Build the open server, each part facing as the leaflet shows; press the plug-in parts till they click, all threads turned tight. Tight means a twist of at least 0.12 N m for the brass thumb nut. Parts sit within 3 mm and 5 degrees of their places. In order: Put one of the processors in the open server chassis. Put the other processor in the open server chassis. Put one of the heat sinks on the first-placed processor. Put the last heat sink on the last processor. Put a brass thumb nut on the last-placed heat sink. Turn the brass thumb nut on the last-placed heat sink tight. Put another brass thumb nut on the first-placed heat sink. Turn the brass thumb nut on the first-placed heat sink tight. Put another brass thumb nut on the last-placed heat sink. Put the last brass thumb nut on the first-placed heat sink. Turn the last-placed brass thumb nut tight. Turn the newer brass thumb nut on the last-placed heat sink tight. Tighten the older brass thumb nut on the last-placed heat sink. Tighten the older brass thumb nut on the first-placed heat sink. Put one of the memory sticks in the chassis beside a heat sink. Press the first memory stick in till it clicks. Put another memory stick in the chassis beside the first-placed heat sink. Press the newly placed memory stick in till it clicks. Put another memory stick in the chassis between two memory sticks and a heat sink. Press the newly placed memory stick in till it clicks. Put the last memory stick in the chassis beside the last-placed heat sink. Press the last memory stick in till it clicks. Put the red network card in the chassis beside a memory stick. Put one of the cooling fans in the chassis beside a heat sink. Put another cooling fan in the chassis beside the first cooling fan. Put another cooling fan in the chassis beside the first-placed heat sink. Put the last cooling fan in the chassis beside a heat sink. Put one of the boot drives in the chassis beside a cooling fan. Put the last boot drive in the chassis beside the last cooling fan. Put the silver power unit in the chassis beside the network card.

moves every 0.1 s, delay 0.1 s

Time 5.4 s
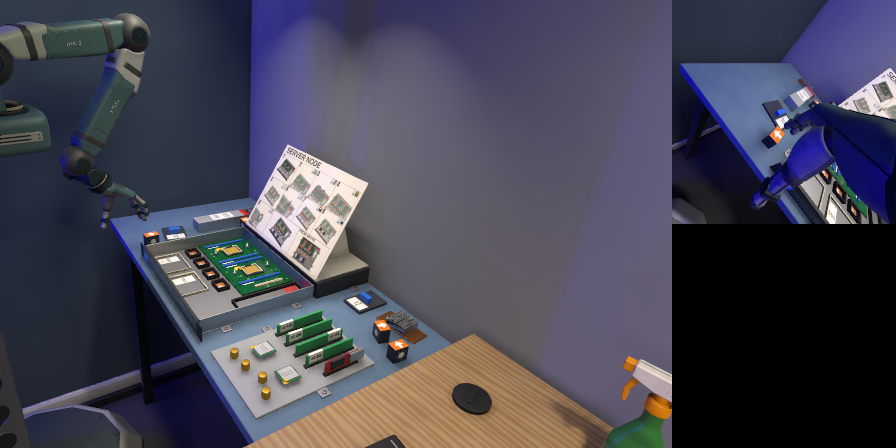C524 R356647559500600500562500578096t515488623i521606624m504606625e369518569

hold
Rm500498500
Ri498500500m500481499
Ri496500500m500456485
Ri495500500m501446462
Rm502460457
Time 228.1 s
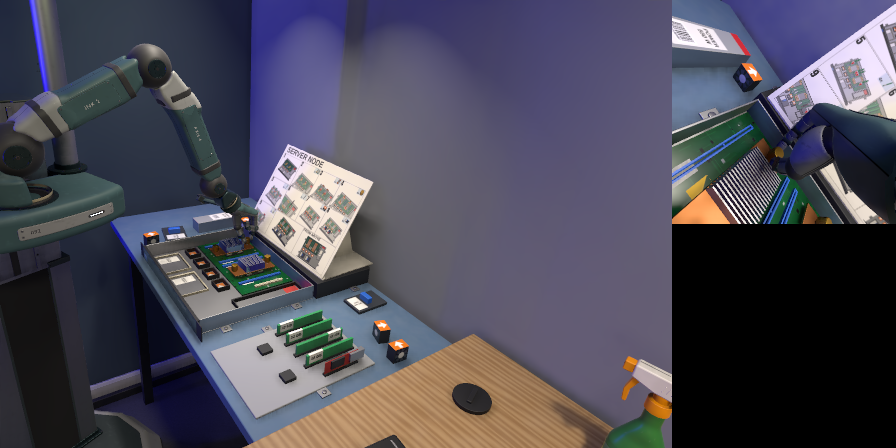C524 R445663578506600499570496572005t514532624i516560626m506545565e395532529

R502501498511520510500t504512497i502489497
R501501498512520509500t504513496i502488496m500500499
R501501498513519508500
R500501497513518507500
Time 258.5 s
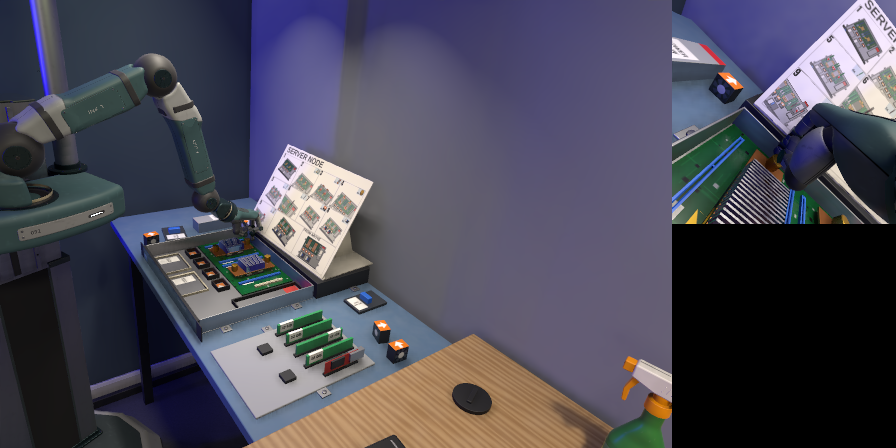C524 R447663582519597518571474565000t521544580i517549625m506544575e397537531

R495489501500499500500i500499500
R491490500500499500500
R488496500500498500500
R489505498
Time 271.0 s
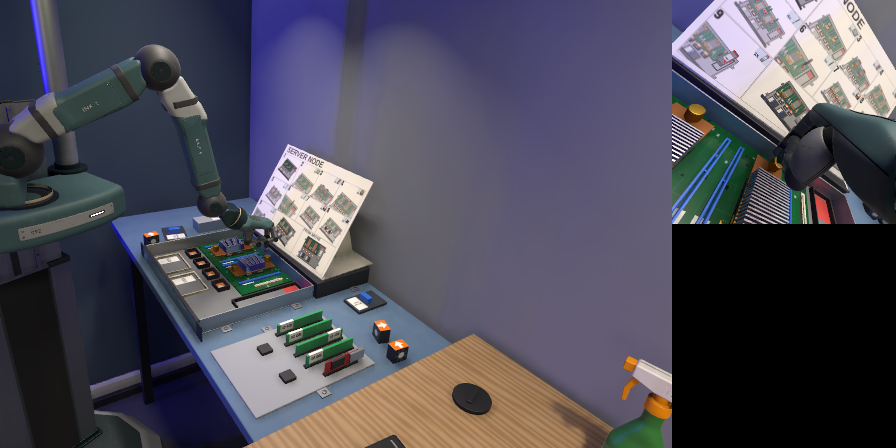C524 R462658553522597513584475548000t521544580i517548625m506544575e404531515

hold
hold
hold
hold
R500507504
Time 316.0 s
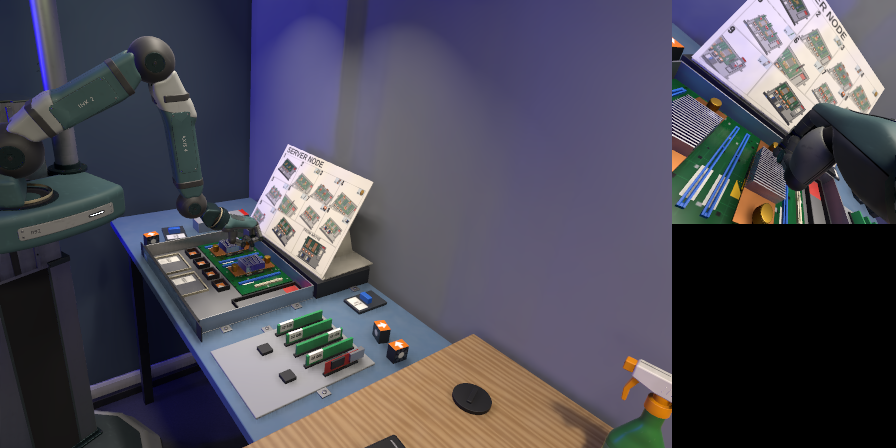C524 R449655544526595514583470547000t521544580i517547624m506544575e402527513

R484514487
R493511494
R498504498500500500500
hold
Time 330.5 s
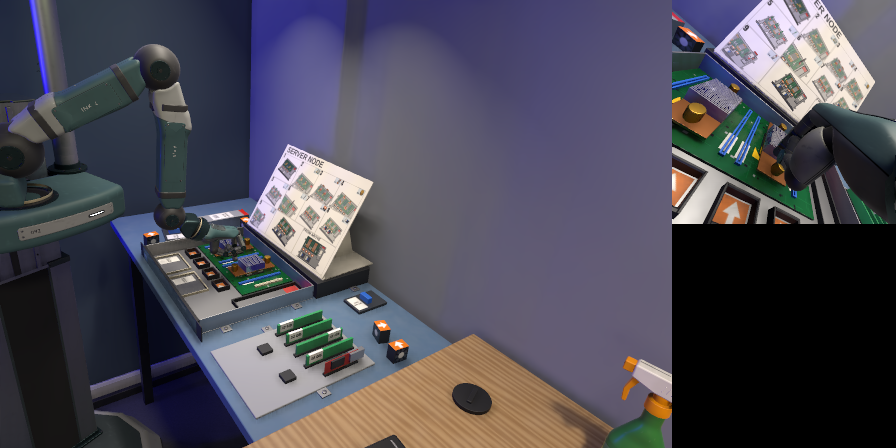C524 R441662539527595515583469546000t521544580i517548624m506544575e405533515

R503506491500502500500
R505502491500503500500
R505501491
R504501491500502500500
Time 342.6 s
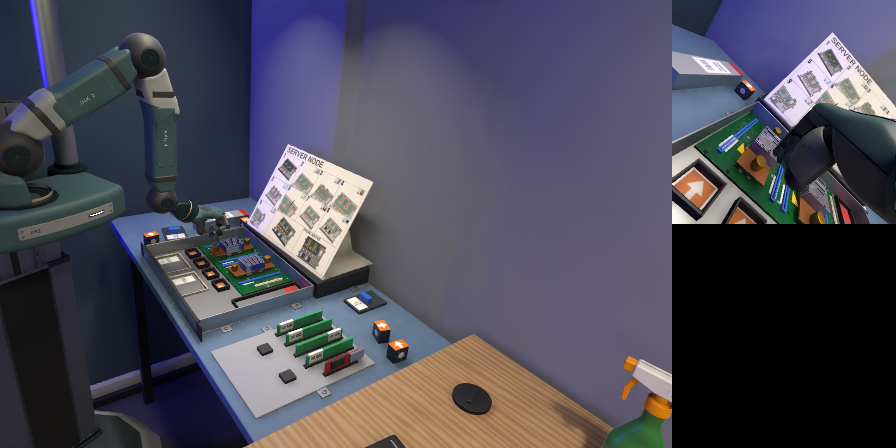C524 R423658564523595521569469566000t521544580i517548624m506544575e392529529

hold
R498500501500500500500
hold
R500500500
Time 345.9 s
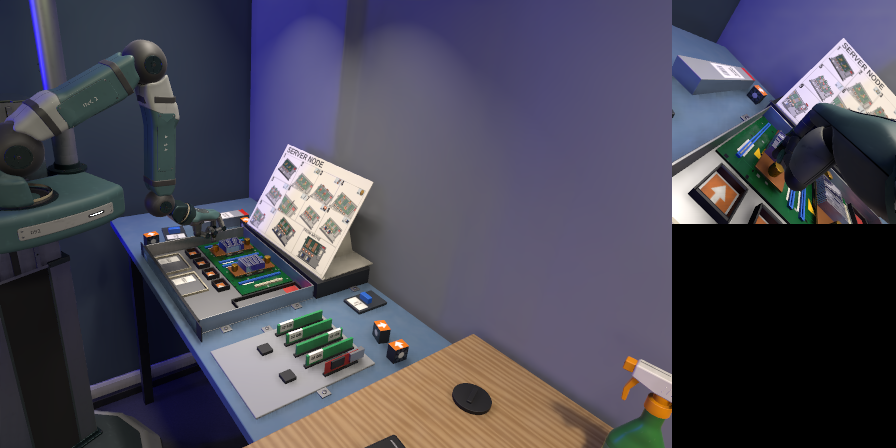C524 R420662566522595522567469568000t521544580i518545624m506544575e392533532

R505506493500502500500i500502501
R507502493500502500500
R507500493500502500500
R507501494i499504501
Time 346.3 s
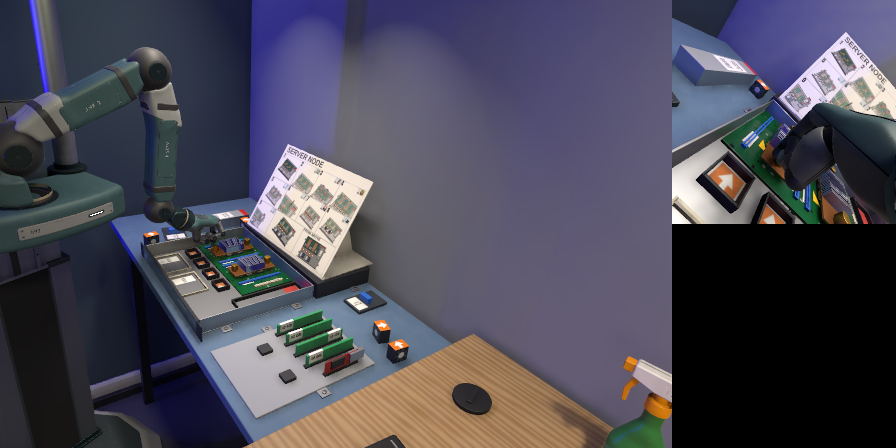C524 R421664564522595522568469566000t521544580i519545624m506544575e394535532

R507501494500501500500
R508501494
R509501495499501500500i499503501
R509501496i498503501
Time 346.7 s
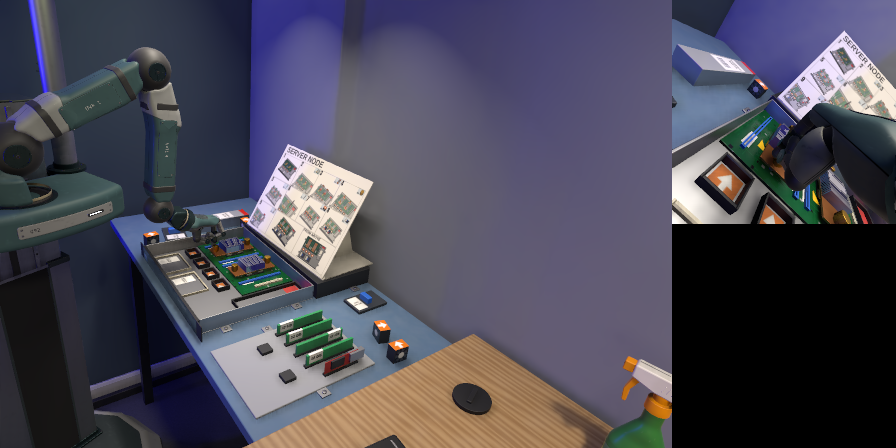C524 R422664565522595522569469565000t521544580i519544623m506544575e394535531

R510501496
R509501496i498506502
R509500496i497508503
R508500496
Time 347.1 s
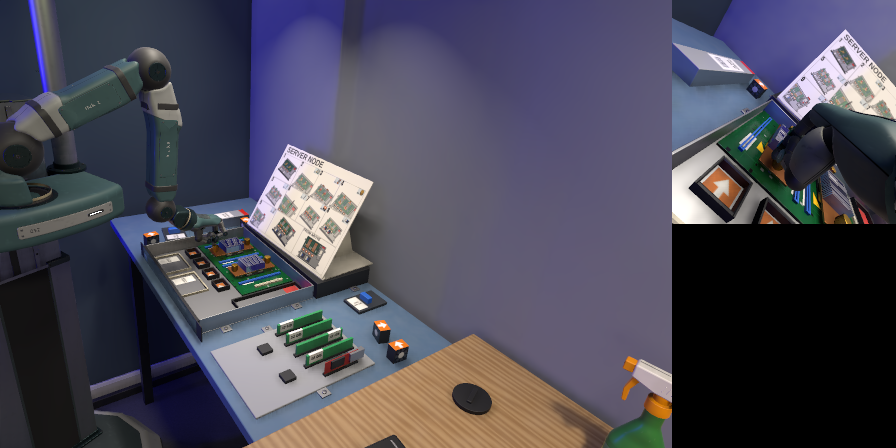C524 R423664566522595522569469565000t521544580i519540621m506544575e394534531

R507498496i496511504
R505492497499499499500i496513505
R503487499i496514505
R496488500500498500500i496510503
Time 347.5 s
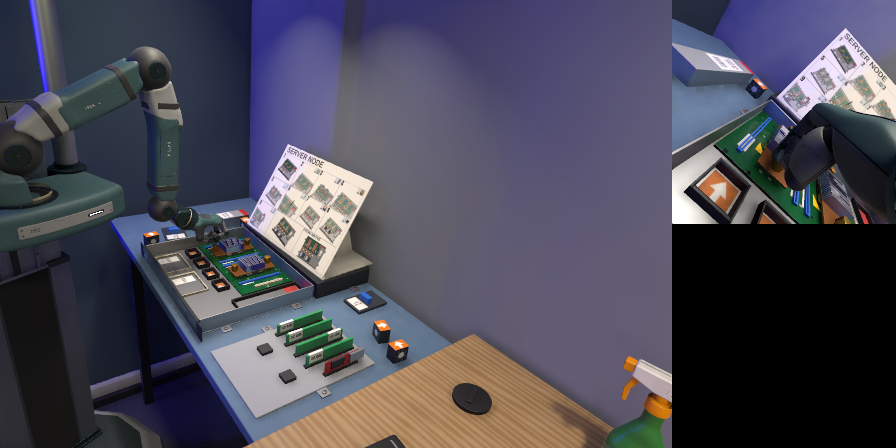C524 R424662565522595522569469565000t521544580i517548625m506544575e394532530

R487494504500497500500i499501500
R487505504499497499500i500497499
R492512499i501496499
R499511494500501500500i501496499
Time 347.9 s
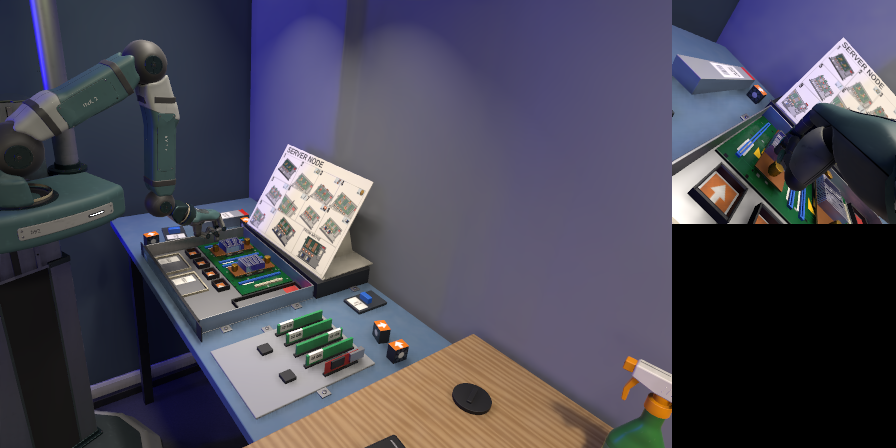C524 R420662566522595522567469568000t521544580i517551625m506544575e392533532

R504506493500502500500i501496499
R506503493500503500500i500498500
R507501493i500498499
R507500493500502500500i499500500
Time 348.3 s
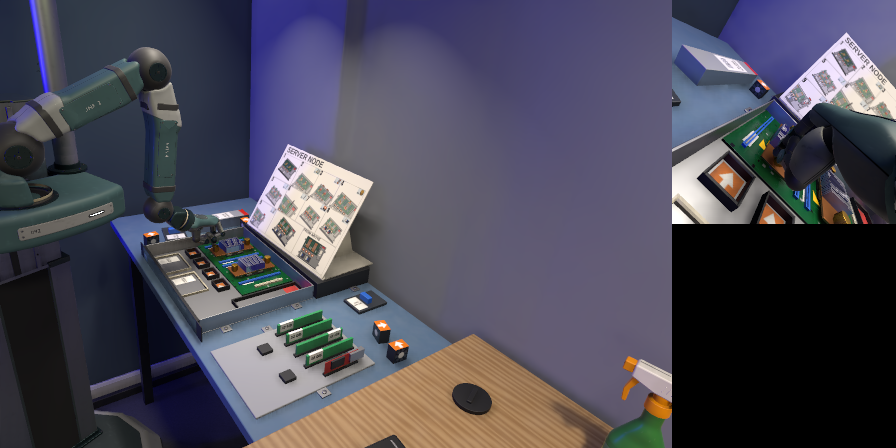C524 R421664564522595522568469566000t521544580i518547624m506544575e394535532

R506500493
R507501494
R508501495i499503501
R509501496
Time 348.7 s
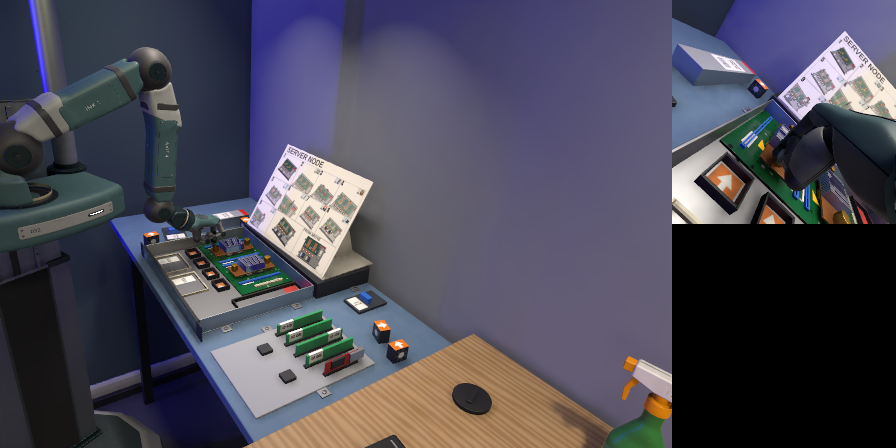C524 R422664565523595522569469566000t521544580i518545623m506544575e394535531

R509501496i498505502
R509501496
R508500496
R507499497i497510503
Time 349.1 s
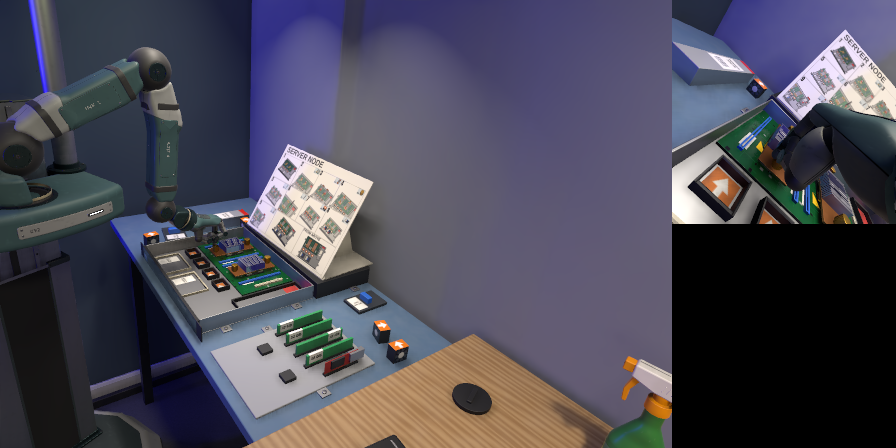C524 R423664565522595522569469565000t521544580i518542622m506544575e394535531

R507498497i497511504
R504493498i497510503
R496488503500498500500i498504501
R490489507500497500500
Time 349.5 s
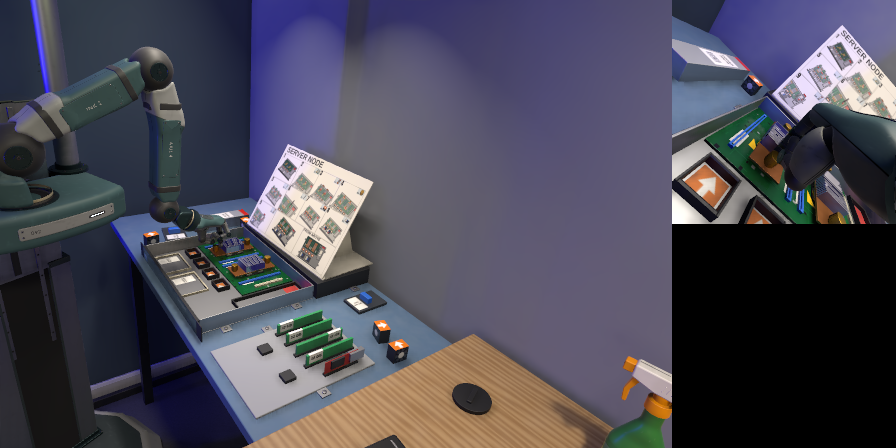C524 R425662564522595522569469565000t521544580i517551625m506544575e394532530

R488495506500497500500i498503501
R490505502i500496499
R493512498500499500500i501495498
R499511495500501500500i501496499
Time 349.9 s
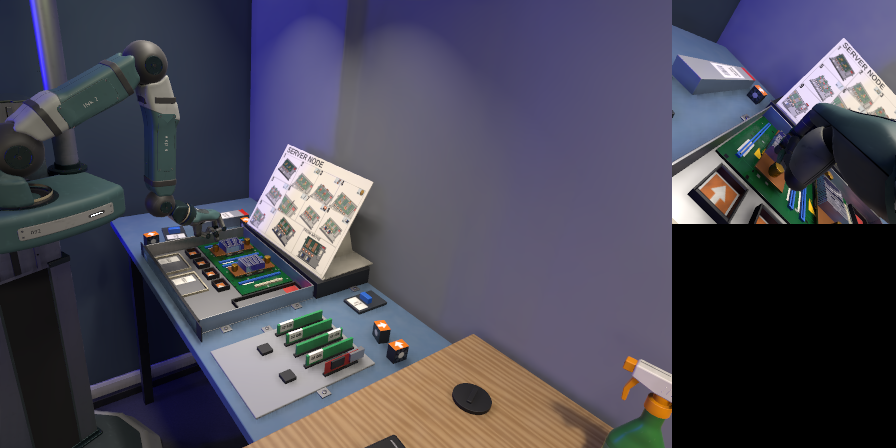C524 R421662566522595522567469567000t521544580i517551626m506544575e392533532

R506506493500502500500
R508502492500502500500i500499500
R507500493500502500500
R506500494
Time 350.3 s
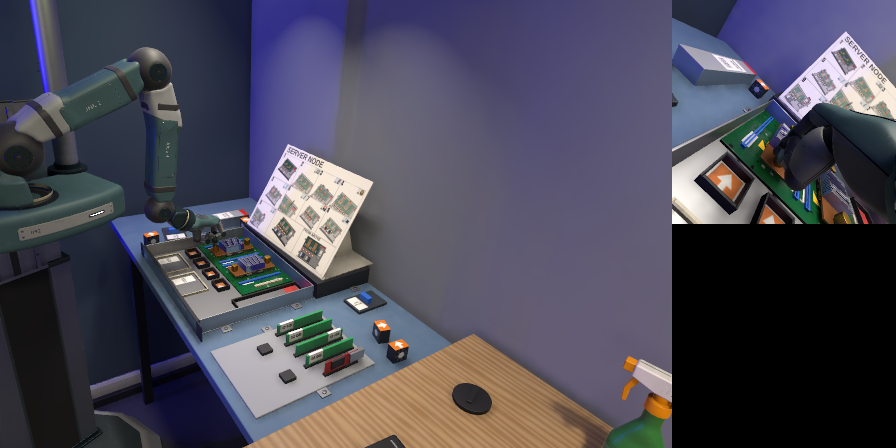C524 R422664565522595522568469566000t521544580i518548625m506544575e394535532

R506500494500501500500
R506500494
R506501495i499500500
R507501495
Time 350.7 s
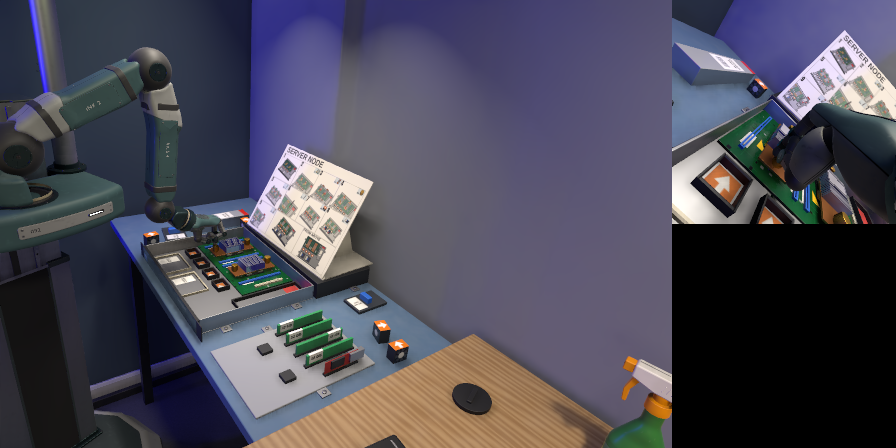C524 R422664565523595522569469565000t521544580i518547624m506544575e394535531

R507500495
R507500496
R507500496i498504501
R505500497i498503501
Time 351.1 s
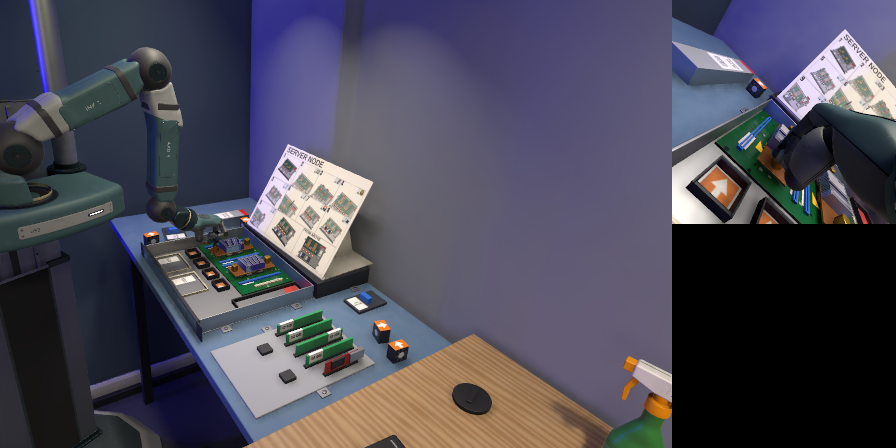C524 R424664565523595521569469565000t521544580i517549625m506544575e395535530

R499497501
R496491505499499500500i499499500
R495488505500498500500
R492490504500498500500
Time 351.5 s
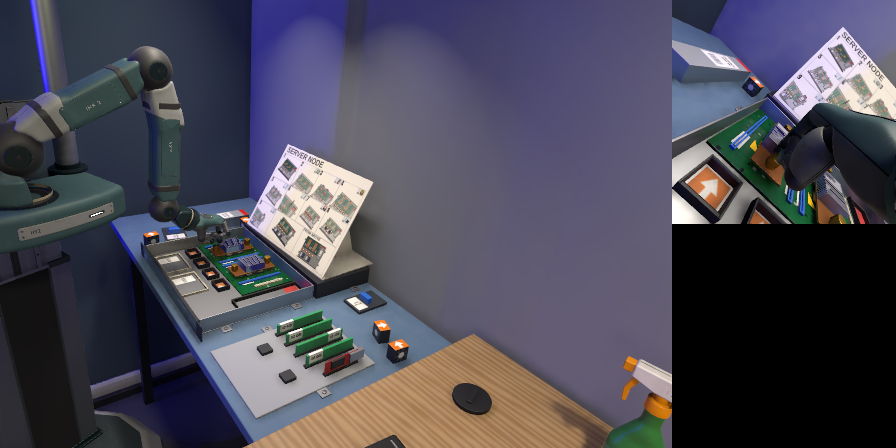C524 R425662565522595521569469566000t521544580i517549625m506544575e393532530

R489494503500498500500i500499500
R492498502
hold
R500500500500500500500
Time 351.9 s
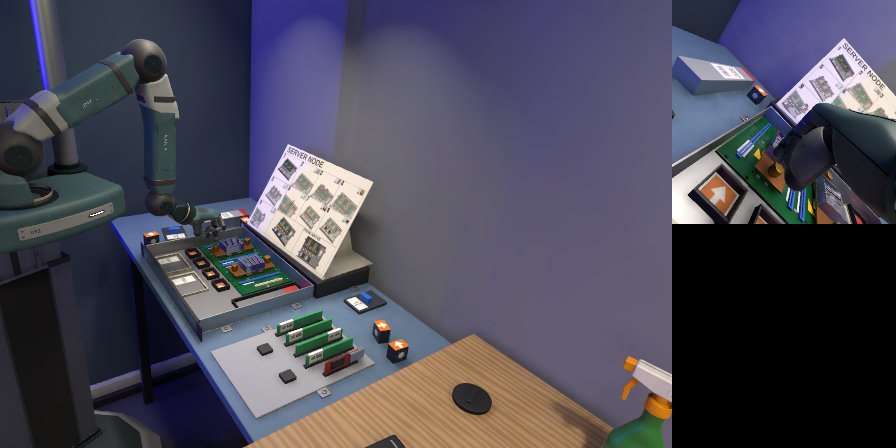C524 R421660567522595522567469567000t521544580i517547624m506544575e391530531

R501499499
R500500499
R497507498
R496513497
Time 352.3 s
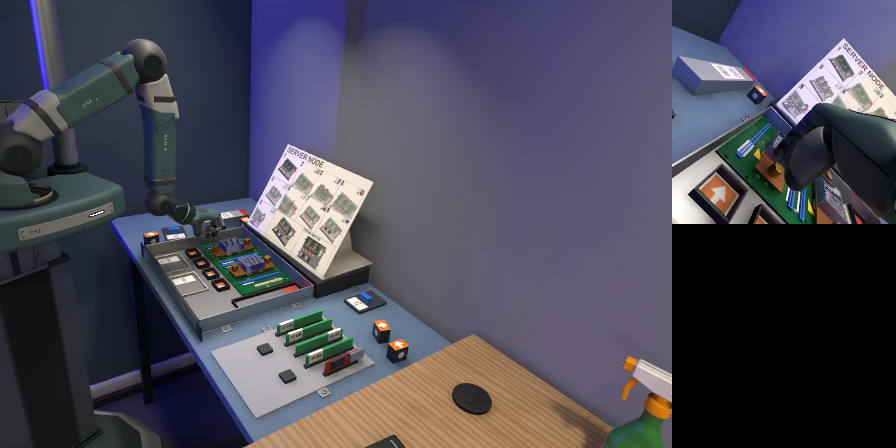C524 R421661566522595522567469567000t521544580i517547624m506544575e392531531

R500512495500501500500
R505506493500502500500
R506502492500502500500
R506501493500502500500
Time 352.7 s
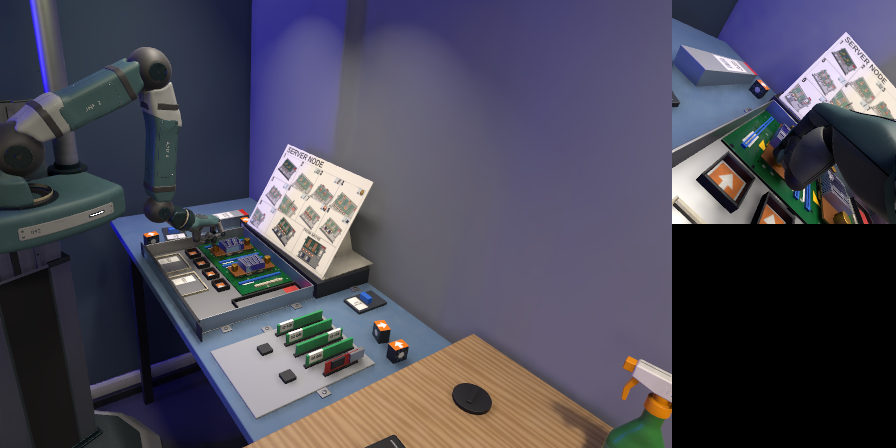C524 R421664564522595522568469566000t521544580i518547624m506544575e394534532

R507501493
R507501493i499502501
R507501494500501500500
R508501495i499503501
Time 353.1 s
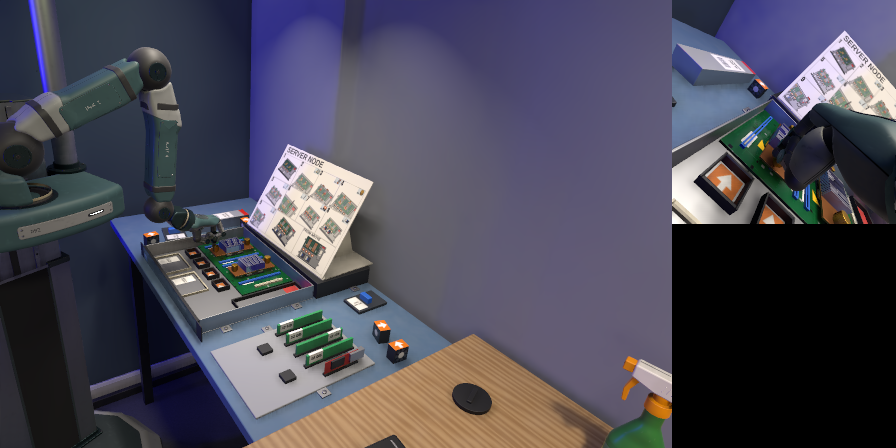C524 R422664565522595522569469565000t521544580i518545624m506544575e394535531

R509501496
R509501496
R508501496i498507502
R508501496
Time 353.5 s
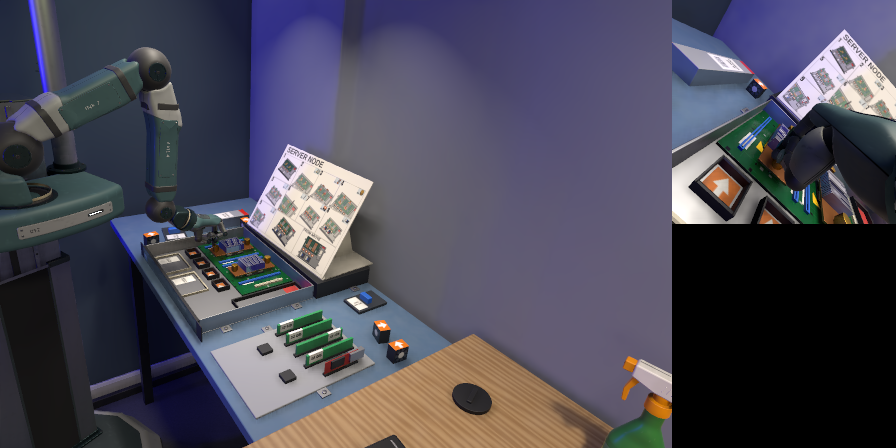C524 R423664565522595522569469565000t521544580i519542622m506544575e394535531

R508500497i497511504
R508498498
R506492499499499499500i496513504
R503487500i496512504
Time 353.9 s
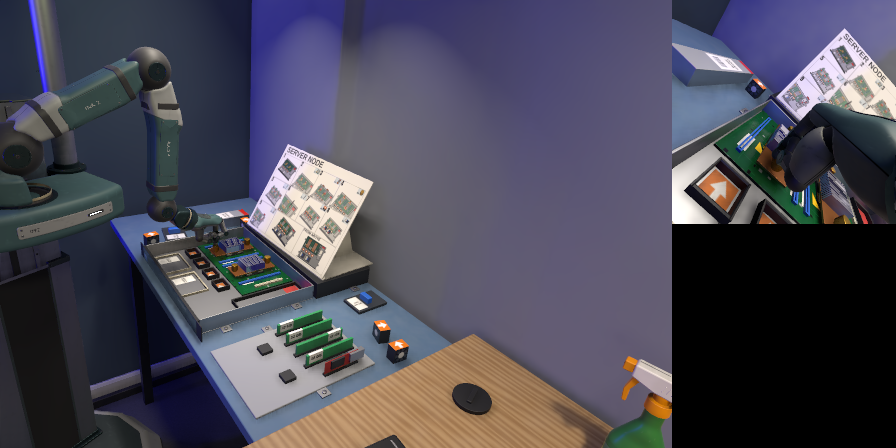C524 R425662564522595521569469565000t521544580i517550625m506544575e394533530

R492489503500498500500i498505501
R486494507500497500500i498503501
R490498505i500496499
R497499501500499500500i501494498
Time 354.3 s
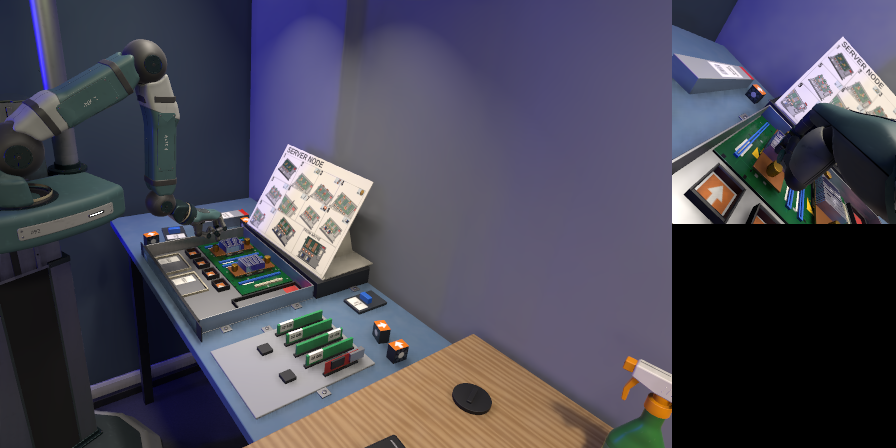C524 R421660566522595522567469567000t521544580i516553626m506544575e391530531

hold
hold
R500500500
R501500499
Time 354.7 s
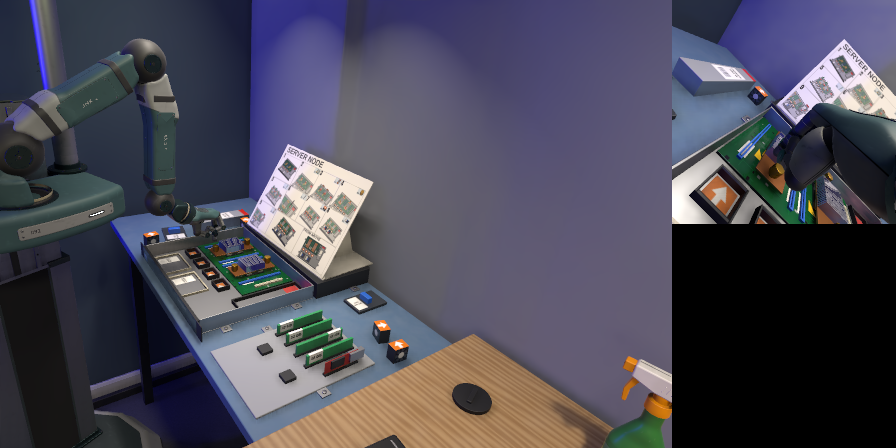C524 R421659567522595522567469568000t521544580i517548624m506544575e391530531

hold
hold
hold
R500493499
R500487499
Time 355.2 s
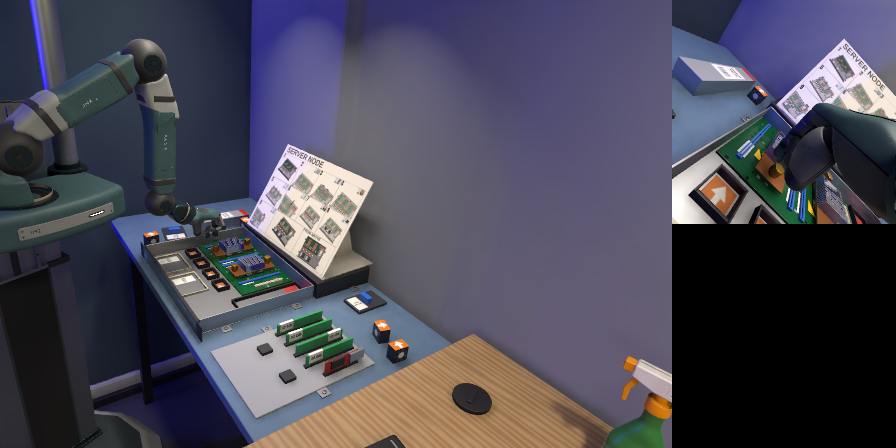C524 R421659567522595522567469568000t521544580i517548624m506544575e391529530

R500489500
hold
R500500500
hold
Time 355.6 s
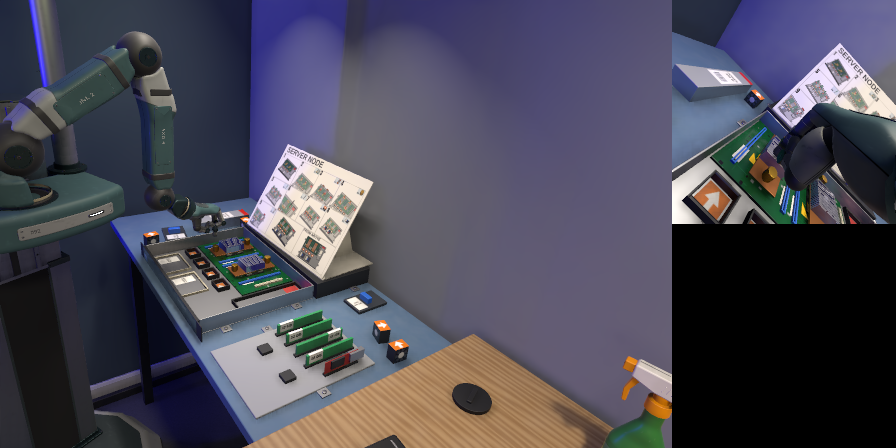C524 R421656567522595522567469568000t521544580i517548624m506544575e390526529

hold
hold
Rt500500503i499504502
Rt498495521i498526504m499504511
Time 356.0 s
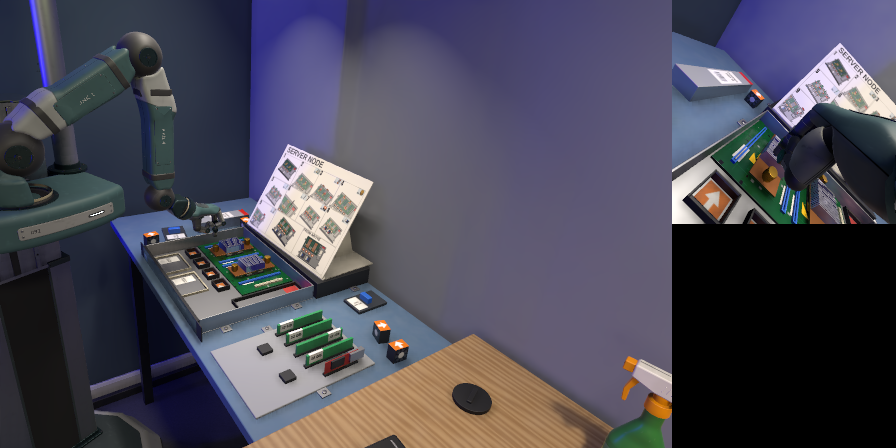C524 R421656566522595522567469568000t521544581i517549625m506544575e390526529

Rt496474539i499554499m498526534
Rt496443535i502566486m498564538
Rt496428506i505552480m499577519
Rt496447490m500555500
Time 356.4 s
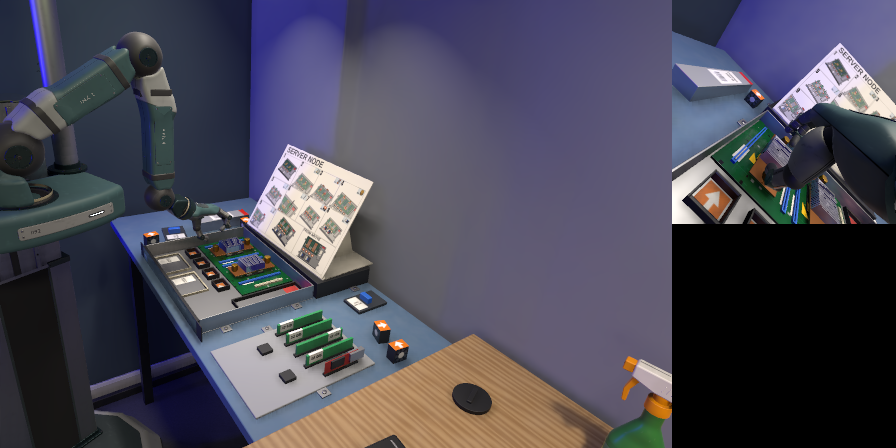C524 R421656566522595522567469568096t516492623i518618616m504602617e390526529

Rt498473485i503512491m500526493
Rt500490491i502505496m500510495
hold
hold
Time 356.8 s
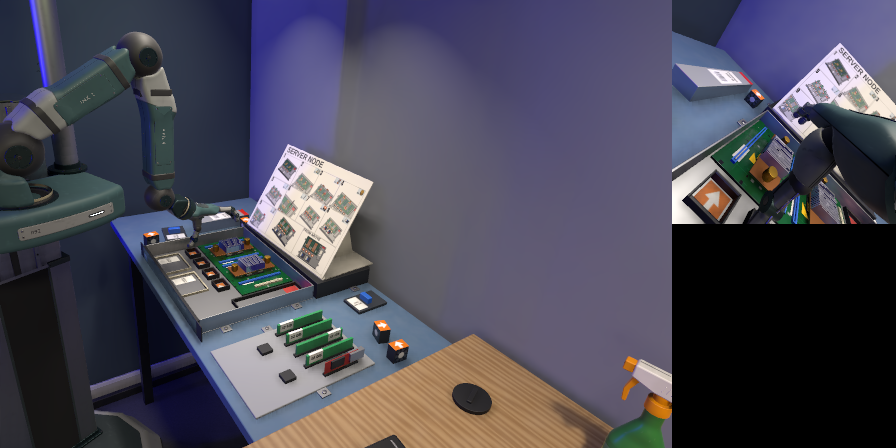C524 R421656566522595522567469568096t515464607i521630607m504629609e390526529

R500494500t500505505i500495504m500496504
R500489500t500505505
R500491499i500495504m500495504
Rt500503502i500496503m500496503
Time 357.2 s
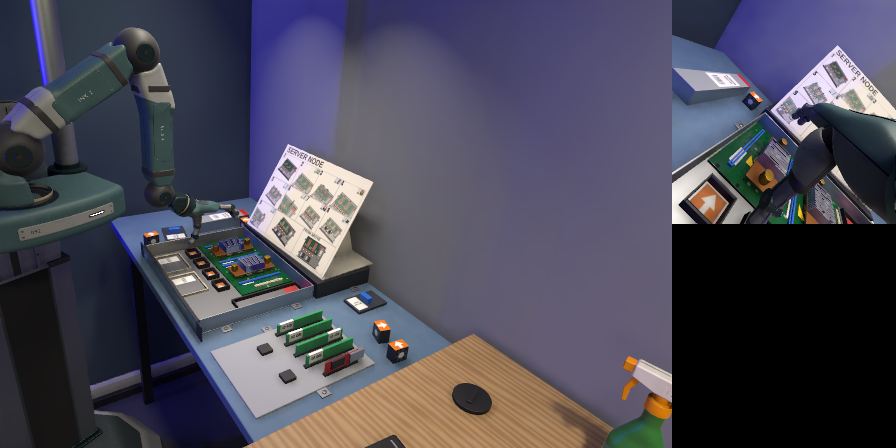C524 R421653566522595522567469568096t515468611i521625611m504625612e388524528

Rt500506503i500496502m500497501
Rt501500500i500499501m500499501
Rt500502501i500498501m500499501
Rt500498499i500500501m500500501 B505500497
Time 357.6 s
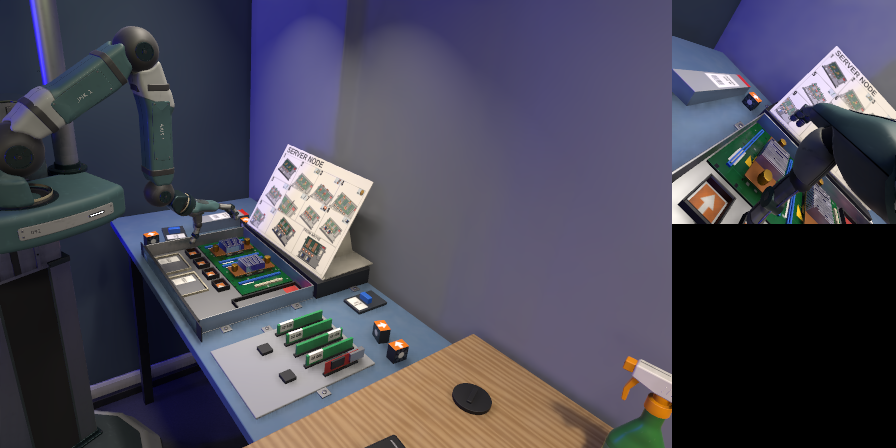C524 R421653566522595522567469568096t515472613i521621613m504623614e388524528

Rt500504502i500498501m500498500 B514500492
Rt500513507i500492504m500495502 B525500486
Rt500500501i500499500m500499500 B535499481
Rt500504502i500497502m500498501 B544499476
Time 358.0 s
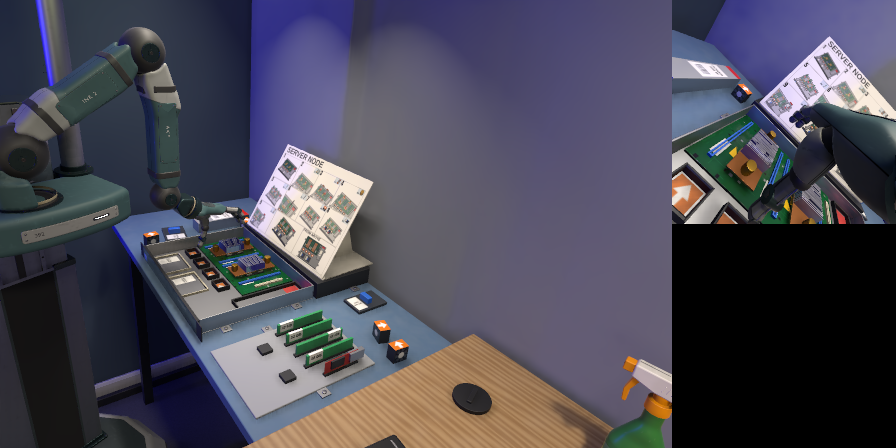C524 R432653557523595521570469565096t515479617i521617616m504619615e398524520

Rt500492496i500505498m500503499 B551499472
B558498469
Ri500504498m500503499 B563498464
B567498464
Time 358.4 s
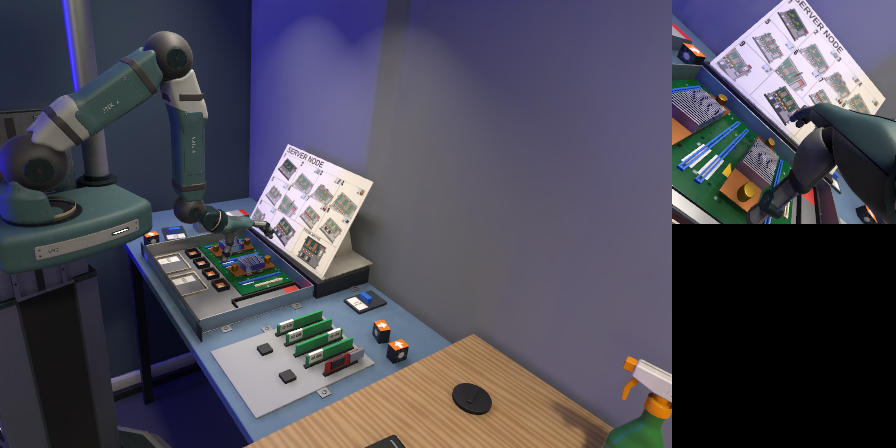C524 R458653534525595519575469558096t515471614i521621614m504622615e421524499

B569498462
B569498461
B567497461
B565498463
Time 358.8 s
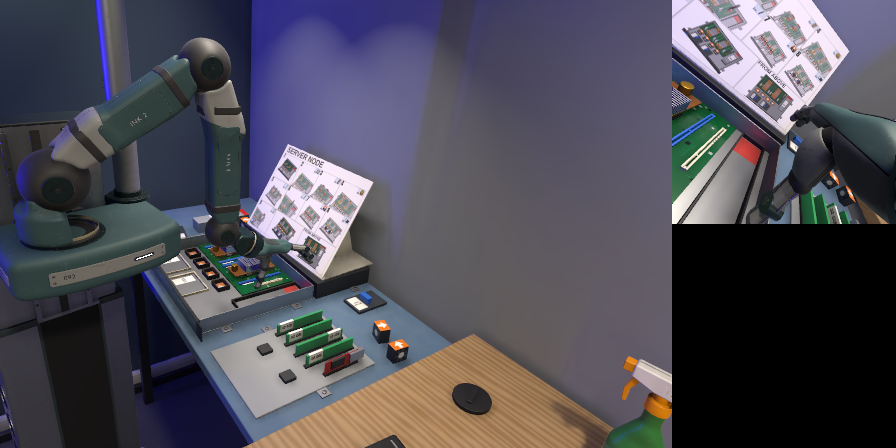C524 R487653501526595516582469549096t515471614i521622614m504623614e446524472

B560498467
B554498470
B548498473
B540499479
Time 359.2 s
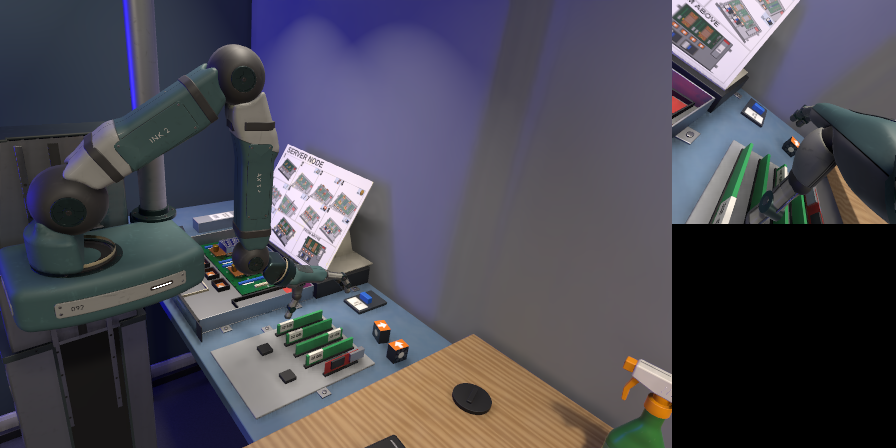C524 R508653472528595513586469541096t515471614i521622614m504623614e464524447

B530499485
B520499489
B510500495
hold
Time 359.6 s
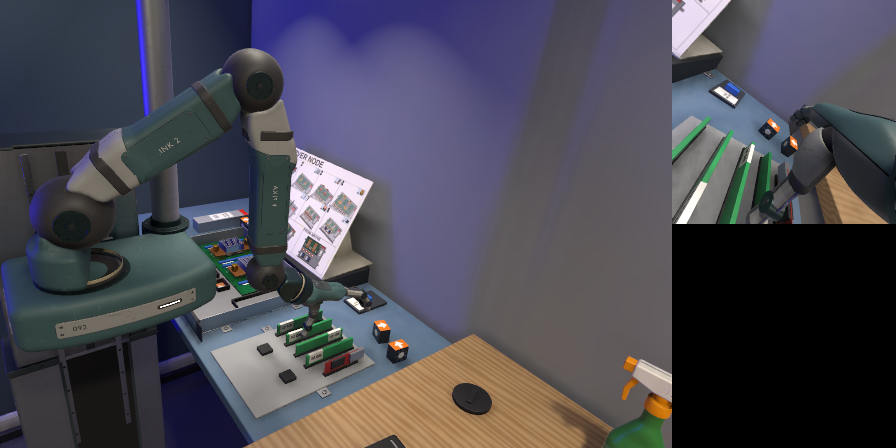C524 R515653461528595512587469538096t515471614i521622614m504623614e470524437

hold
hold
hold
hold
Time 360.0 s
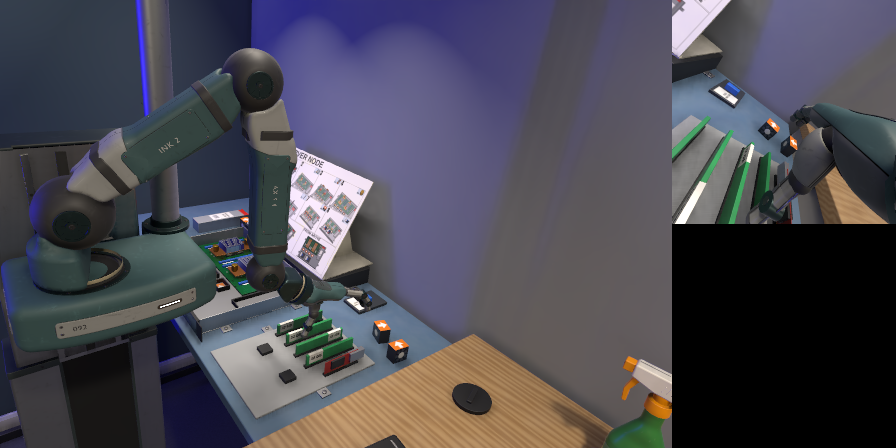C524 R515653461528595512587469538096t515471614i521622614m504623614e470524437

hold
hold
R493503506499498503500
R485507514497496507500
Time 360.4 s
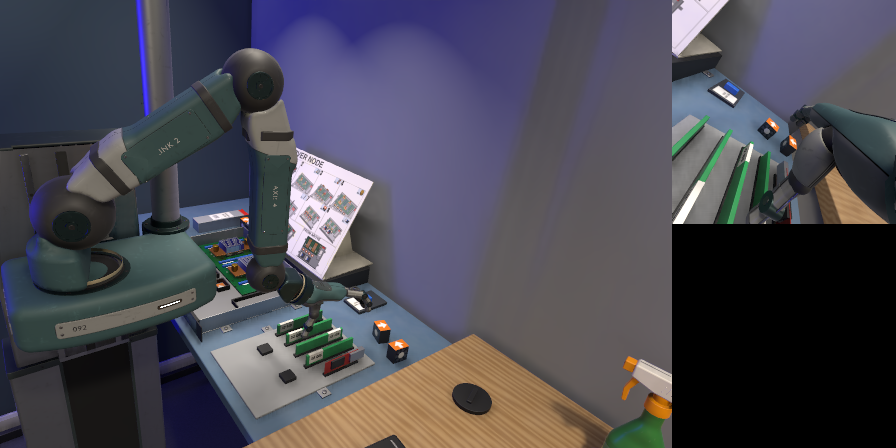C524 R514653462527596512587471539096t515471614i521622614m504623614e469523438

R478511521496494509500
R475512524495493511500
R474513526495493512500
R474513526495493511500
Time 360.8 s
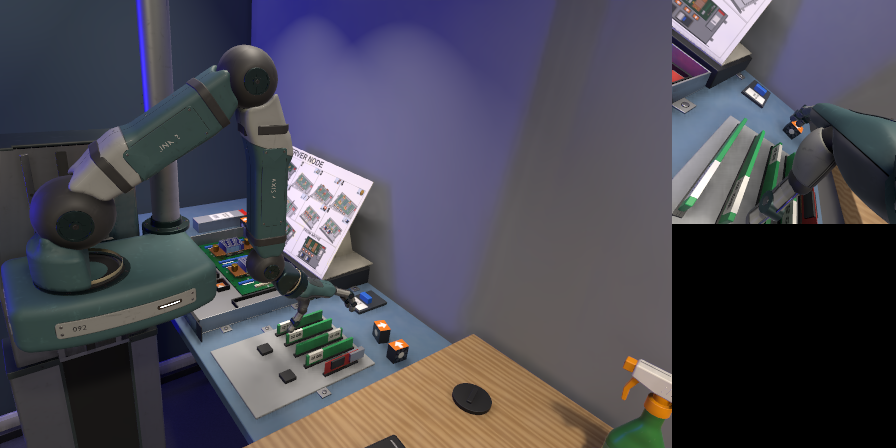C524 R504659471510599508586487549096t515471614i521622614m504623614e466523444

R476512523495493510500
R480509519495494508500
R489504511
R495501504
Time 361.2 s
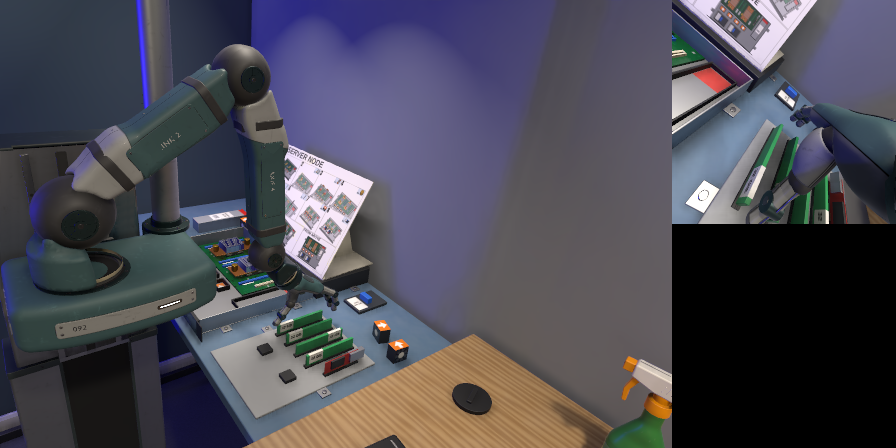C524 R496663479499600502583500556096t515471614i521622614m504623614e463523450

hold
R500500501500500500500
hold
hold
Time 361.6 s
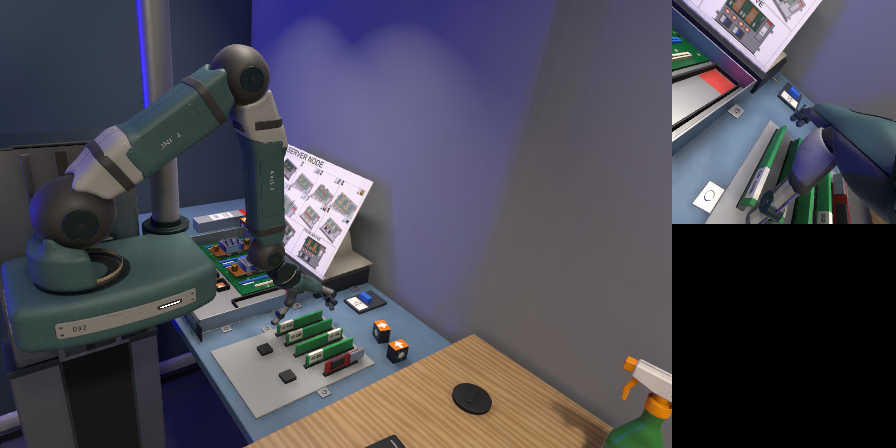C524 R496663479499600502583500556096t515471614i521622614m504623614e462523450

hold
R498502500
R498504500
R498504500
R499504500
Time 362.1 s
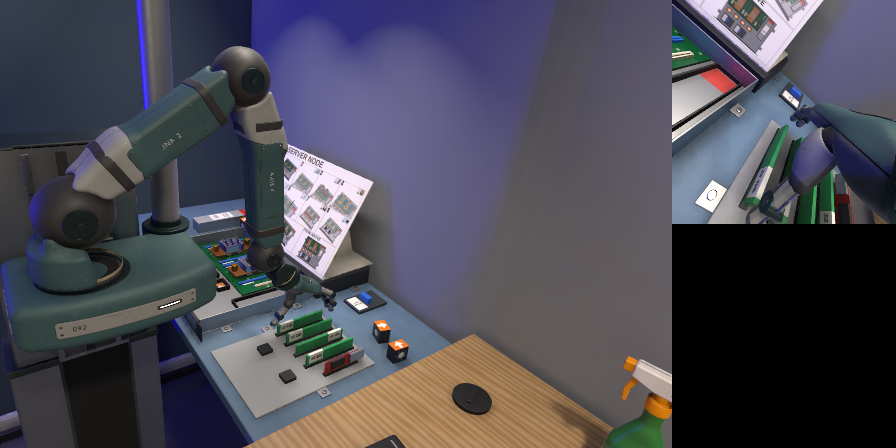C524 R495664479499600502583500556096t515471614i521622614m504623614e463524450

R499506499
R500509500
R500507500
hold
